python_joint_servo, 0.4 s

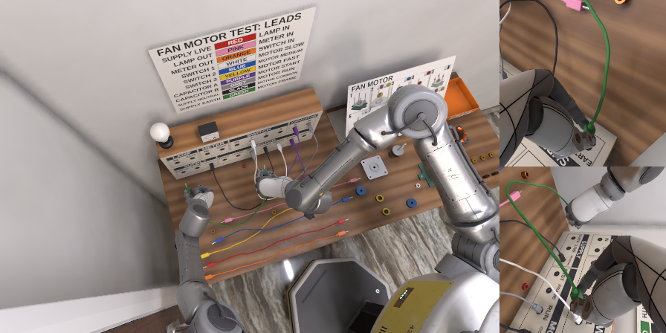R joints 116 41 -116 114 -140 60 -122, 651 -100 202, 56 -50 -67, 66 75 -1, 0, tips 17 39 134, 18 62 136, 7 49 68, -11 47 60. L joints 96 35 -133 68 -1 10 16, 839 100 93, 86 1 -50, 36 69 63, 0, tips 16 -38 135, 17 -61 136, 7 -48 68, -12 -47 60. Torso joints 753. Base. Camera 480 174 1187, 22 -25 -94, -77 -64 -1
right.servo_j([2.032, 0.707, -2.026, 1.987, -2.447, 1.054, -2.126])
right.gripper.move(0.000)
right.move_thumb(0.017, 0.039, 0.134)
right.move_index(0.018, 0.062, 0.136)
right.move_middle(0.007, 0.049, 0.068)
right.move_ring(-0.011, 0.047, 0.060)
left.servo_j([1.679, 0.606, -2.323, 1.188, -0.014, 0.181, 0.275])
left.gripper.move(0.000)
left.move_thumb(0.016, -0.038, 0.135)
left.move_index(0.017, -0.061, 0.136)
left.move_middle(0.007, -0.048, 0.068)
left.move_ring(-0.012, -0.047, 0.060)
torso.move(0.753)
base.move(0.000, 0.000, 0.000)

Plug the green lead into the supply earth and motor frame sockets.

right.servo_j([2.003, 0.680, -2.029, 1.840, -2.494, 0.848, -2.234])
right.gripper.move(0.001)
right.move_thumb(0.022, 0.067, 0.122)
right.move_index(0.022, 0.033, 0.122)
right.move_ring(-0.011, 0.046, 0.060)
left.servo_j([1.591, 0.466, -2.333, 0.882, 0.033, 0.355, 0.222])
left.move_thumb(0.018, -0.056, 0.129)
left.move_index(0.021, -0.043, 0.129)
left.move_middle(0.007, -0.049, 0.067)
left.move_ring(-0.011, -0.046, 0.060)
